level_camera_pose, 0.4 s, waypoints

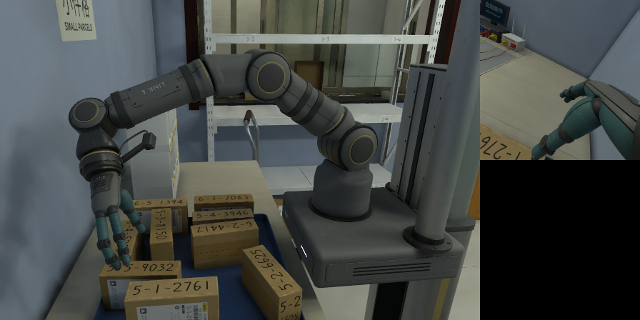R -165 304 458, 37 93 -7, 1 -7 -100, 81, tips 13 -10 103, 18 89 104, 3 90 105. Base. Camera 527, 0 34 94, 100 -1 0
R459576364537593493501493400081t500500500i500500500m500500500 B500500500

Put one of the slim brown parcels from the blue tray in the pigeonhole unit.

R461589373550586505511500401081t500502501i500498501m500498500
